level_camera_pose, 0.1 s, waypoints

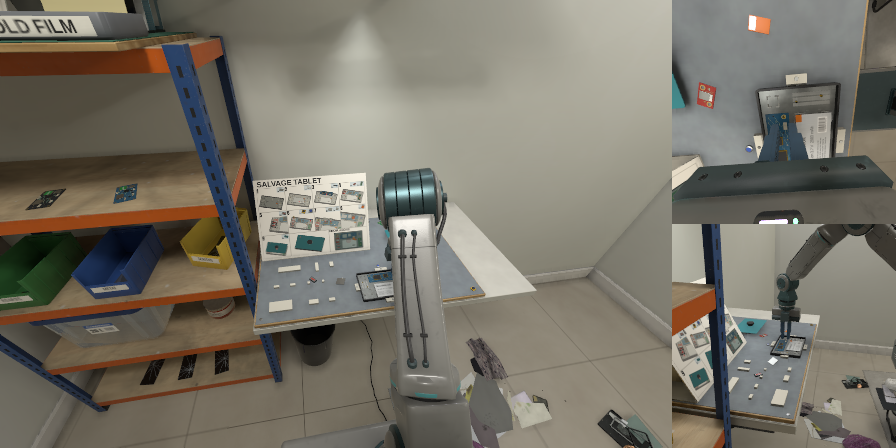R 207 687 613, 0 100 0, 16 0 -99, 13. Base. Camera 733, 0 61 79, 100 0 0
R552672403500600500516500401013 B500500500

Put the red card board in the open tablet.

R552670404500600500516500401013
